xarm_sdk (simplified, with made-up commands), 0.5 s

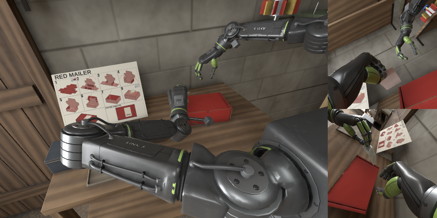R 606 -21 1035, 0 1 -100, 29 96 0, 34, tips 15 22 124, 21 71 125, 4 72 125, -13 72 122, -27 74 109. L 522 134 1020, 85 -34 -41, -41 8 -91, 0, tips 15 -41 124, 21 -52 125, 3 -51 125, -13 -47 122, -28 -49 110. Base. Camera -64 351 1379, 80 -17 -57, -26 -96 -8
right.set_servo_cartesian([606.1, -21.3, 1035.3, 179.7, -0.3, 163.3])
right.set_gripper_position(301)
right.move_thumb(14.8, 22.3, 124.5)
right.move_index(21.0, 71.0, 125.5)
right.move_middle(3.6, 71.6, 125.1)
right.move_ring(-12.8, 71.7, 121.6)
right.move_little(-27.4, 73.9, 109.2)
left.set_servo_cartesian([521.8, 133.6, 1019.7, -114.4, -4.0, -110.1])
left.set_gripper_position(0)
left.move_thumb(15.2, -40.6, 124.0)
left.move_index(21.1, -52.5, 125.1)
left.move_middle(3.3, -51.2, 125.1)
left.move_ring(-12.6, -46.6, 121.6)
left.move_little(-27.5, -48.8, 109.5)
base.move(0.0, 0.0, 0.0)

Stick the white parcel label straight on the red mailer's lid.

right.set_servo_cartesian([606.3, -21.3, 1035.0, 179.7, -0.3, 163.2])
right.set_gripper_position(304)
right.move_thumb(14.8, 22.0, 124.5)
right.move_index(20.9, 71.6, 125.4)
right.move_middle(3.7, 71.6, 125.1)
right.move_ring(-12.8, 72.4, 121.6)
right.move_little(-27.5, 74.0, 109.2)
left.set_servo_cartesian([521.3, 31.6, 1014.1, -114.3, -4.0, -110.1])
left.move_thumb(16.1, -49.3, 121.1)
left.move_index(20.1, -47.2, 123.2)
left.move_middle(3.8, -47.8, 123.5)
left.move_ring(-12.6, -46.5, 121.6)
left.move_little(-27.5, -48.7, 109.5)
